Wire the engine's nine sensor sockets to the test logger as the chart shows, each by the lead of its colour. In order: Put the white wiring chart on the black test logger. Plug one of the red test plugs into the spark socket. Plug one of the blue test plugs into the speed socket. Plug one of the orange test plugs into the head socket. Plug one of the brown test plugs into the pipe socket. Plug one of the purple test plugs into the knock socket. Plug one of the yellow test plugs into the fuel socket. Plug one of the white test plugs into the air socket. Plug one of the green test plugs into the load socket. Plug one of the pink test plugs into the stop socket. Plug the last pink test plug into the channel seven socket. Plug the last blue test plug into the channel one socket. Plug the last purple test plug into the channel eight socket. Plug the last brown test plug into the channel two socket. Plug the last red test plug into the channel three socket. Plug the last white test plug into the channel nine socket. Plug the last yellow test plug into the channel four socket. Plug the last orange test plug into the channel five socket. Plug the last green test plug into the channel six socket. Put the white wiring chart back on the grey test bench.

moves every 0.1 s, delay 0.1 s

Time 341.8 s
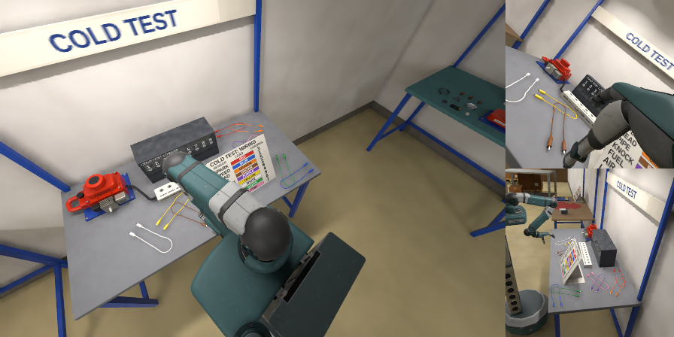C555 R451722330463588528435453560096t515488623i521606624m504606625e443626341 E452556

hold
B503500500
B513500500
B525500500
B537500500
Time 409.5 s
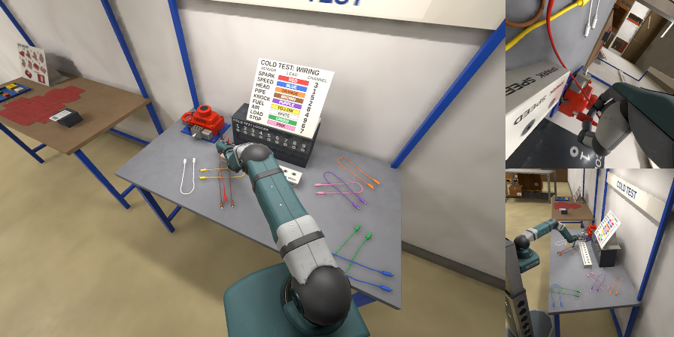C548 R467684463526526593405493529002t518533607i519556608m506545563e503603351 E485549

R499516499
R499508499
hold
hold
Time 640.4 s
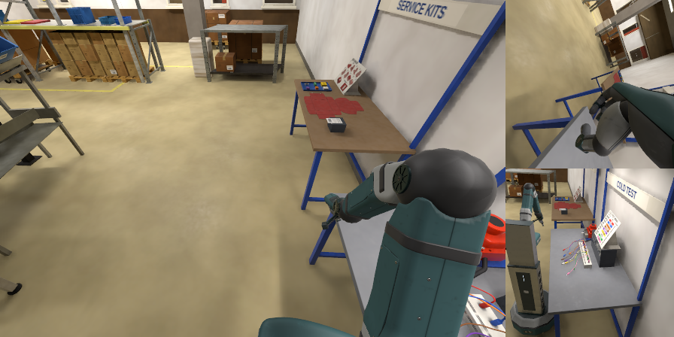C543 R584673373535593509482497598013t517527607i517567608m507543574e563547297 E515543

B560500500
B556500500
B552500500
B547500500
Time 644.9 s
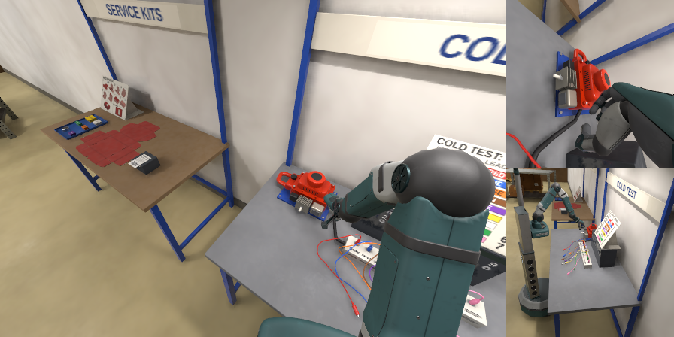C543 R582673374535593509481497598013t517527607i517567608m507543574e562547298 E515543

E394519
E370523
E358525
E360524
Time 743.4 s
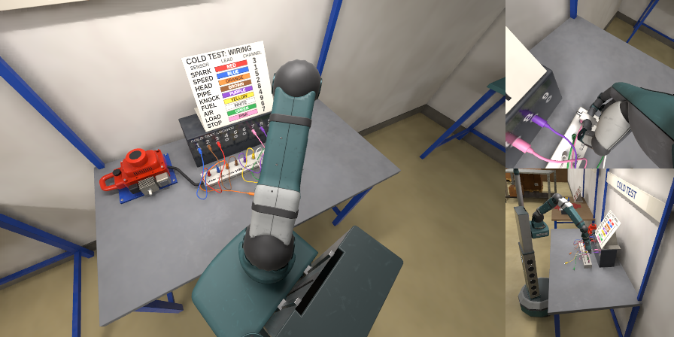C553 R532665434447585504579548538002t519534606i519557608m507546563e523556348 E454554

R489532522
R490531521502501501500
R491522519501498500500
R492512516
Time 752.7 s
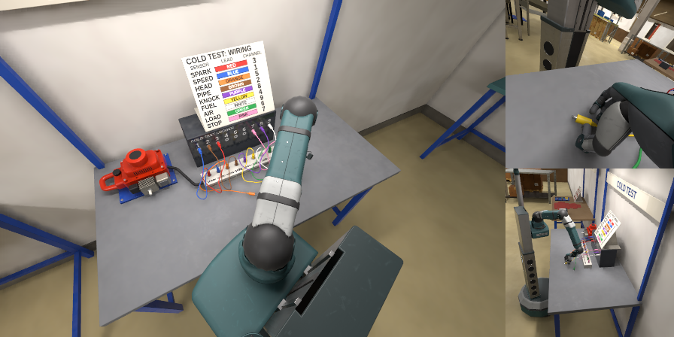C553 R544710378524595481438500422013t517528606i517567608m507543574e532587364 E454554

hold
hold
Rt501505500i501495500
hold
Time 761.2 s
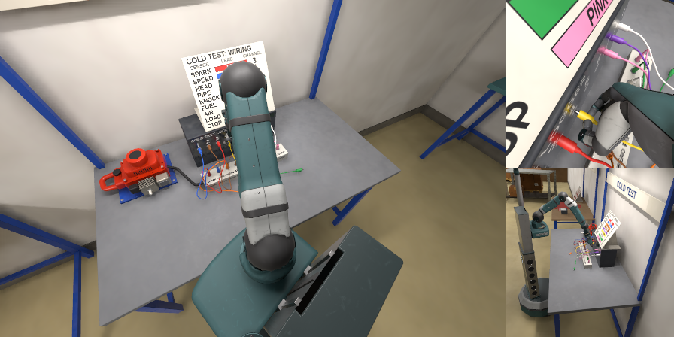C553 R470681423436576511574557536001t518535606i519557607m507545563e495557349 E454554

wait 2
R499499502
hold
R499498503
R499497504
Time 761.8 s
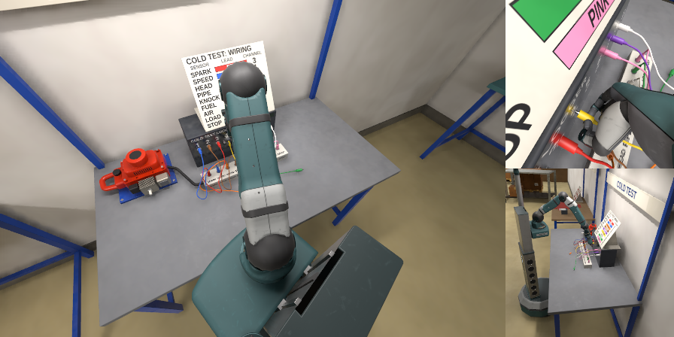C553 R470681423436576511574557536001t518535606i518557607m507545563e495557349 E454554

R499497505
R498497505
R497497506501499500500
R496497507
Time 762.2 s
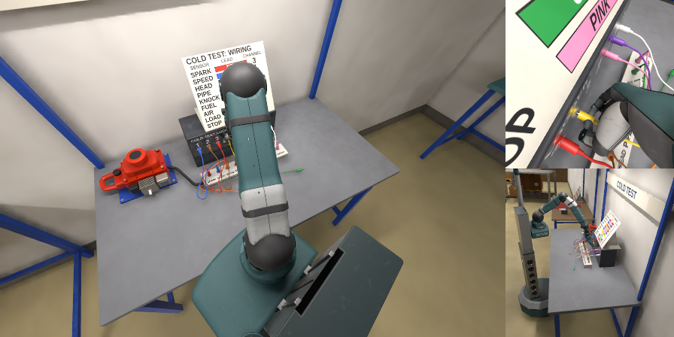C553 R469680424436576511574557536001t517535606i518557607m507545563e495557349 E454554

R496498507
R496498507
R496498506
hold
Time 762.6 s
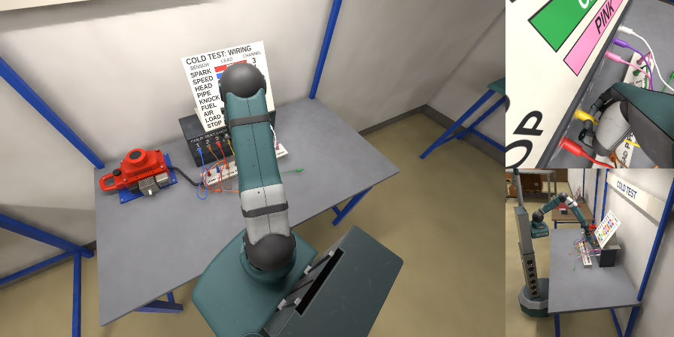C553 R469680425436576510574557536001t518535605i518557608m507545563e495558349 E454554

hold
R499499502t501508496i501492496
R500499499t501500500i500499500
R500499499t500498500i500502500
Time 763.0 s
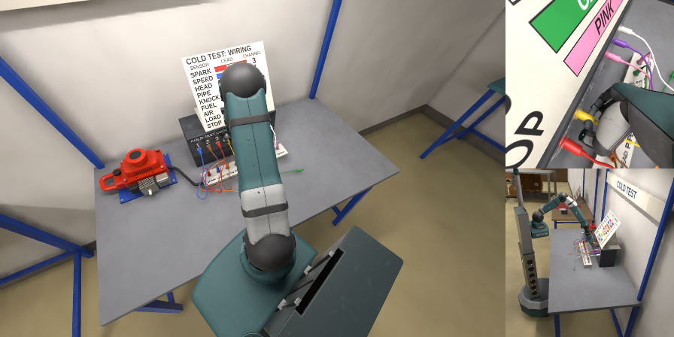C553 R469680425436576511574557537001t517535605i518558608m507545563e495558349 E454554

R501498499t500496501i500503500
R506493496499501500500t499493500i499507499m500499503
R512486493499502500500t499493501i499507499m500499506
R516473491500503500500t500497500
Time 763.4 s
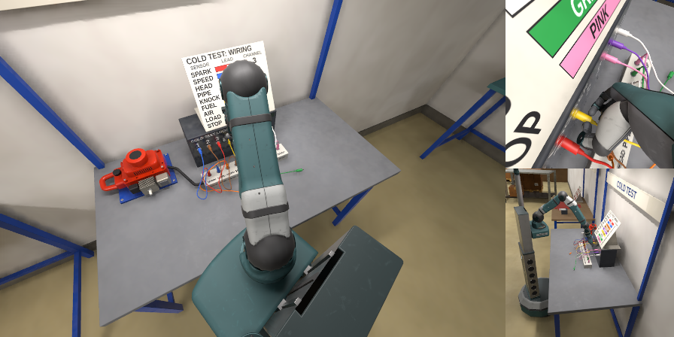C553 R471678423436576511574557536009t517530606i518563608m507544564e496556348 E454554

R517464490500501499500i500502500m500500506
R514464489498492496500m500500506
R510470489495483493500i500499500
R506481490493475492500
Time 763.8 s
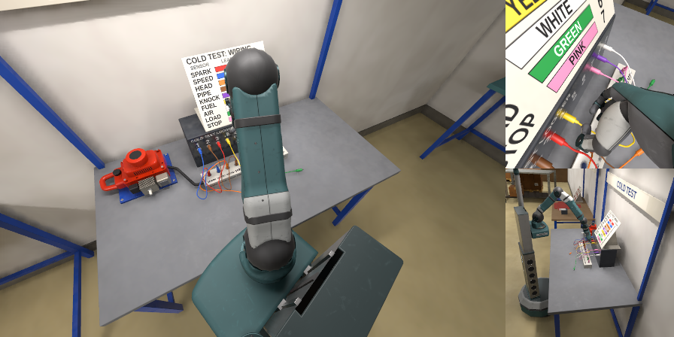C553 R477664419438578506574555539012t517528606i517567607m507543572e500547339 E454554

R503490491493471491500
R502495491493470492500
R501496490493470493500
R501497490493471494500
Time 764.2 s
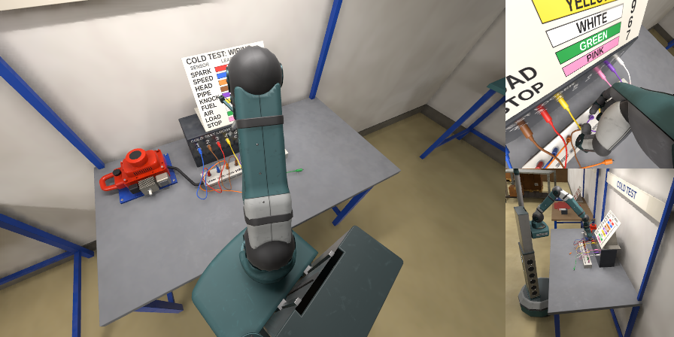C553 R480659413452584475559552562012t518528606i517566607m507543574e501546337 E454554

R501497490492471495500
R500497491492470496500
R500498490493470497500
R500499489493470498500
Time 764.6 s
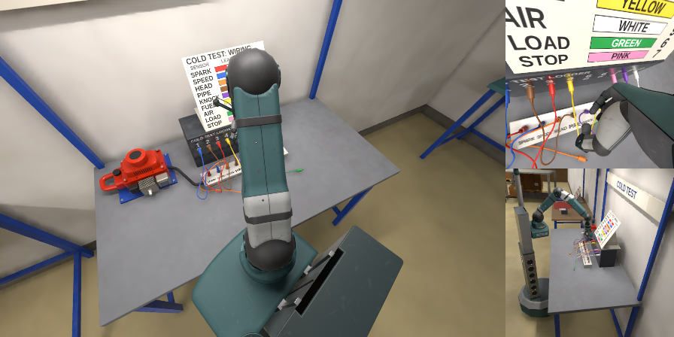C553 R481658409472583452535556575012t518528606i517566607m507543574e500547339 E454554

R501498489492470498500
R501499489492469499500
R501500489492469500500
R500500488492469501500
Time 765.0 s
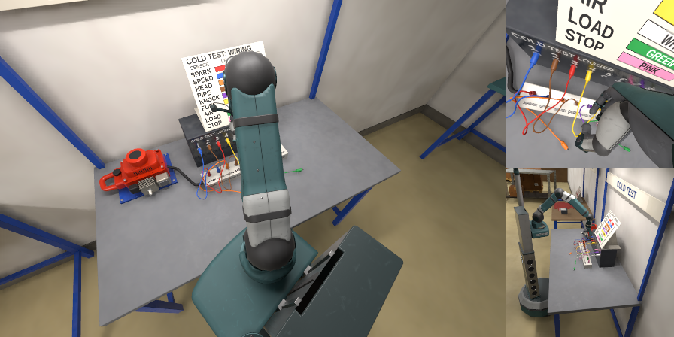C553 R482658403504576435497565576012t518528606i517566607m507543574e499549342 E454554

R500500487491469501500
R501500487491469502500
R501500487491469503500
R502500487491469504500
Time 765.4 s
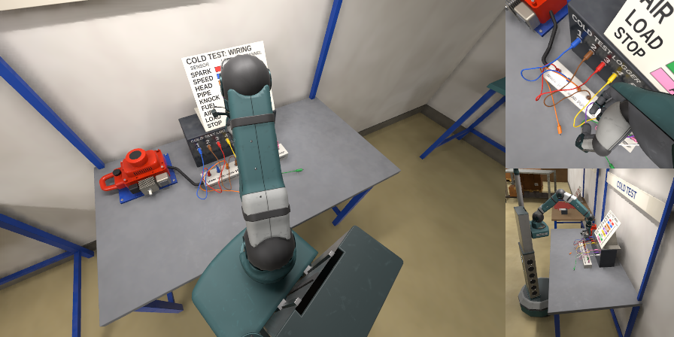C553 R483657397532569435463573558012t518528606i517566607m507543574e497552344 E454554

R501501487491470504500
R501502487491470505500
R502503486491470506500
R502504485490470506500
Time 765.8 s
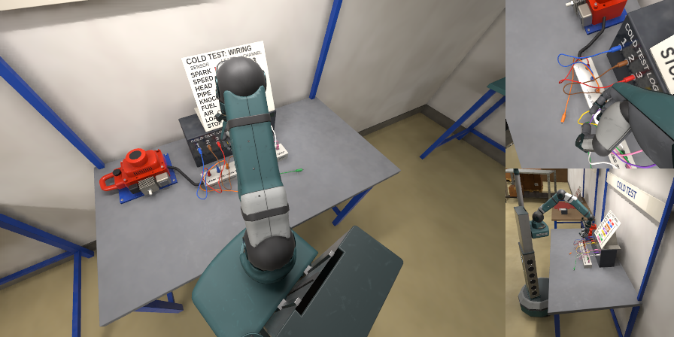C553 R485658392555564447438574525012t518528606i517566607m507543574e494553344 E454554

R502506486490471507500
R503507486489471508500
R503508486489471508500
R503509486489472509500
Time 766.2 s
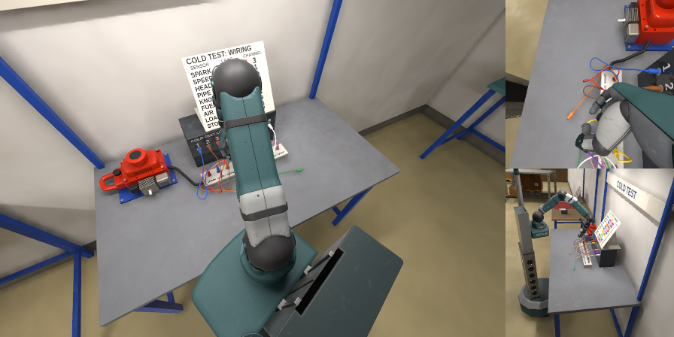C553 R486660386568564464428568484012t518528606i517566607m507543574e492554345 E454554

R503511485489473510500
R503513486489473510500
R504515486489474511500
R504517486488475512500
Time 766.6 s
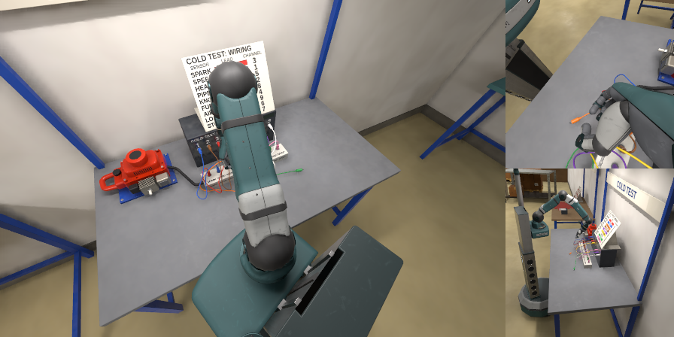C553 R488666381569570482434551446012t518528606i517566607m507543574e490556346 E454554

R504519486488475512500
R504520487487475513500
R505521487487476514500
R505522487487477515500
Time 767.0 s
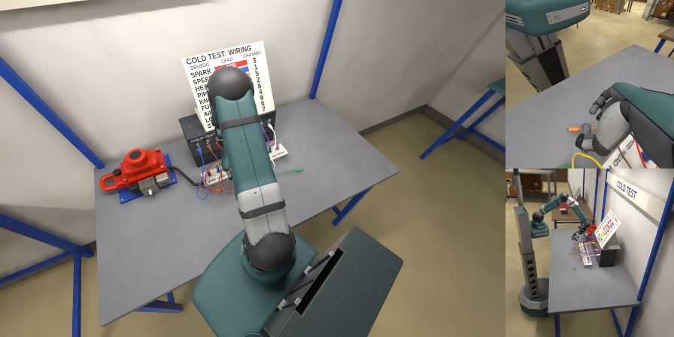C553 R489674376559580492452527416012t518528606i517566607m507543574e488559349 E454554

R505524487487478515500
R504528490489482513500
R503531493492488509500
R501528496496494505500
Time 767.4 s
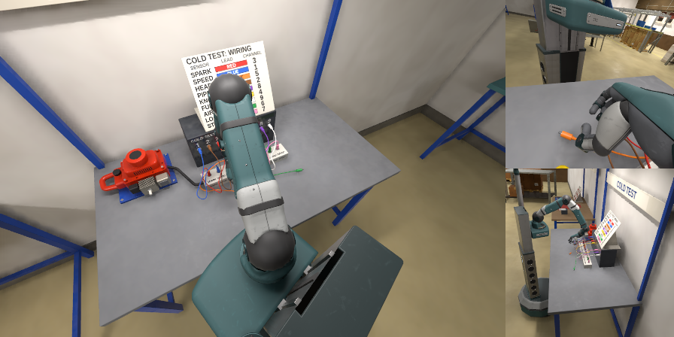C553 R490686371544589493476504403012t518528606i517566607m507543574e487566353 E454554

R500522499
R500512500
R500504500
hold
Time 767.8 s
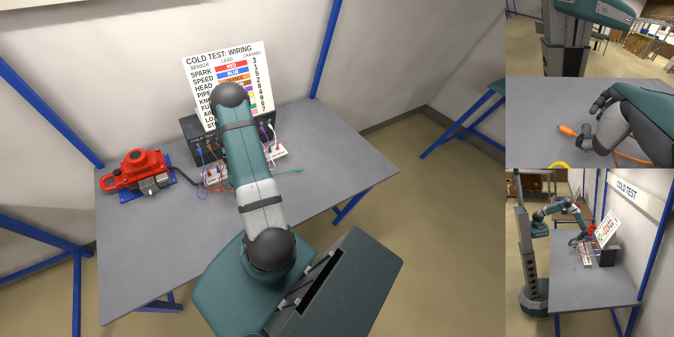C553 R491694370542590492479501402012t518528606i517566607m507543574e486573357 E454554

hold
R505507500500501500500
R510514500500503500500
R513519500500504500500
R513521500500504500500
